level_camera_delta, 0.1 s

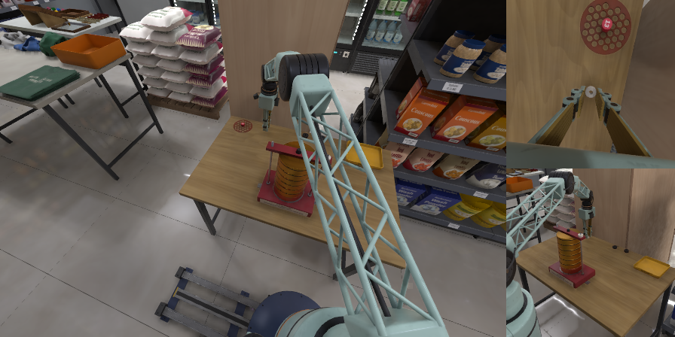R 86 793 968, 0 100 1, 34 -1 94, 27. Base. Camera 854, 0 79 62, 100 0 0

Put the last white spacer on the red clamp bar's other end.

R499466463499500500497 B500500500
